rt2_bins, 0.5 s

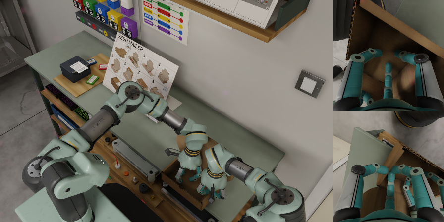R 470 -84 58, 2 1 -100, 0 100 1, 9, tips 0 -10 132, 7 12 141, -8 12 141. L 474 46 20, -19 0 -98, 50 86 -10, 34, tips 0 24 146, 22 -12 146, -22 -13 147. Base. Camera -66 -347 1106, 51 47 -72, 68 -73 0

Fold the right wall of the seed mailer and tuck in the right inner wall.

0 129 130 158 160 128 131 255 128 133 125 121 125 123 134 124 123 129 128 127 128 128 128 173 128 129 129 128 128 128 128 128 128 128 128 128
